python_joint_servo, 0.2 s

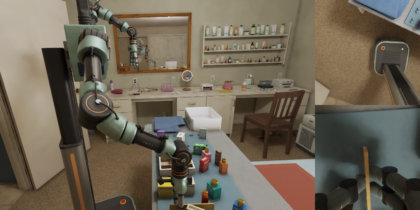R joints -18 48 73 54 -61 -84, 288 -567 60, 0 0 -100, 35 94 0, 0, tips 0 -8 144, 12 7 146, -12 7 146. L joints -4 145 128 -43 56 -65, 375 322 542, 0 0 -100, 0 -100 0, 126, tips 0 75 145, 12 -74 147, -12 -74 147. Torso joints 922. Base. Camera 35 -1016 633, 35 89 -30, 93 -37 -3
right.servo_j([-0.314, 0.841, 1.277, 0.940, -1.071, -1.461])
right.gripper.move(0.000)
right.move_thumb(0.000, -0.008, 0.144)
right.move_index(0.012, 0.007, 0.146)
right.move_middle(-0.012, 0.007, 0.146)
left.servo_j([-0.063, 2.531, 2.241, -0.758, 0.981, -1.129])
left.gripper.move(0.126)
left.move_thumb(0.000, 0.075, 0.145)
left.move_index(0.012, -0.074, 0.147)
left.move_middle(-0.012, -0.074, 0.147)
torso.move(0.922)
base.move(0.000, 0.000, 0.000)

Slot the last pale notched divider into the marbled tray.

right.servo_j([-0.402, 0.943, 1.420, 1.002, -1.085, -1.299])
right.move_thumb(0.000, 0.022, 0.124)
right.move_index(0.012, -0.018, 0.132)
right.move_middle(-0.012, -0.019, 0.132)
